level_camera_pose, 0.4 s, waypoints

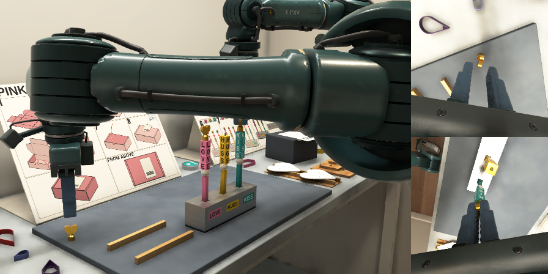R 72 163 894, 0 100 0, -99 0 14, 5. L -235 294 741, 0 100 1, -27 -1 96, 21. Base. Camera 370, 0 22 98, 100 -1 0
R518541474500600500401500514005 L441573435500600501473499596021 B500500500

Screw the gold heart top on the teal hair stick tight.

R518541474500600500434500575000 L441573435500600502473499596021
